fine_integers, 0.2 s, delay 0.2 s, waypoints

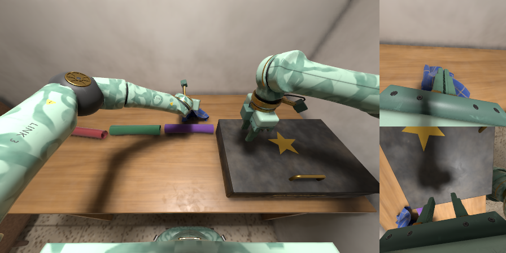R 430 -197 186, 0 -1 -100, -100 0 0, 40. L 699 -11 100, 80 -21 -56, -26 -97 -1, 2. Base. Head 0 50. Camera 167 0 530, 64 0 -77, 0 -100 0
42989,-19720,18634,22197,-22137,170,3970,69890,-1053,10008,26582,-3518,14100,199,0,0,0,-13,8723

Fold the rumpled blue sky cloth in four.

42952,-19778,18565,22076,-22244,73,3970,70045,-1132,12494,26660,-3568,14057,0,46,-1,0,-36,8723
